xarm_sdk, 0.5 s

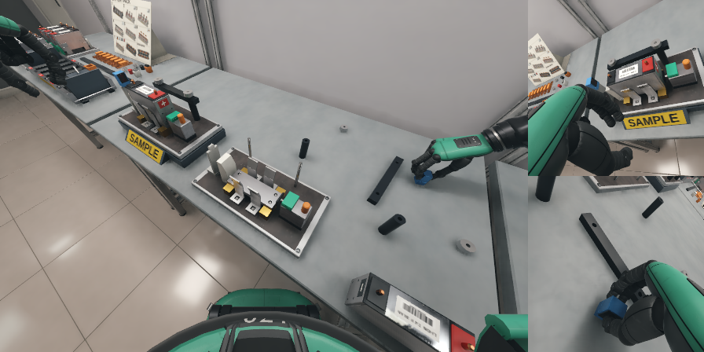R 454 -474 32, 0 -1 -100, 27 96 -1, 19, tips 15 32 124, 24 66 125, 6 65 125, -10 40 60, -21 40 55. L 494 437 274, 0 0 -100, -98 17 0, 36, tips 15 -21 124, 24 -72 125, 7 -72 126, -10 -40 66, -22 -39 59. Base. Head 0 45. Camera 136 0 436, 61 0 -79, 0 -100 0
right.set_servo_cartesian([453.7, -474.0, 31.7, -179.6, 0.1, 164.5])
right.set_gripper_position(166)
right.move_thumb(15.3, 31.5, 124.4)
right.move_index(23.9, 65.6, 125.2)
right.move_middle(5.8, 64.9, 125.4)
right.move_ring(-9.5, 40.1, 60.3)
right.move_little(-21.1, 39.7, 54.7)
left.set_servo_cartesian([493.8, 436.7, 274.2, 179.7, 0.1, -100.0])
left.set_gripper_position(322)
left.move_thumb(15.4, -21.0, 124.0)
left.move_index(23.9, -72.2, 125.2)
left.move_middle(6.7, -72.4, 125.5)
left.move_ring(-9.8, -40.1, 66.0)
left.move_little(-21.5, -39.4, 59.2)
base.move(0.0, 0.0, 0.0)
head.move(0.1, 44.7)

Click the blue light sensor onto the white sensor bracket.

right.set_servo_cartesian([454.0, -474.1, 54.1, -179.6, 0.1, 164.6])
right.set_gripper_position(35)
right.move_thumb(17.3, 52.1, 117.4)
right.move_index(22.6, 55.1, 122.3)
right.move_middle(5.4, 54.6, 121.4)
right.move_ring(-9.5, 41.1, 57.2)
right.move_little(-21.2, 40.8, 52.0)
left.set_servo_cartesian([493.7, 436.9, 274.2, 179.7, 0.1, -100.0])
left.set_gripper_position(324)
left.move_thumb(15.5, -20.6, 124.1)
left.move_index(23.9, -71.7, 125.2)
left.move_middle(6.6, -72.9, 125.5)
left.move_ring(-9.8, -40.2, 65.8)
left.move_little(-20.9, -39.4, 58.6)
base.move(-0.2, -0.1, 0.0)
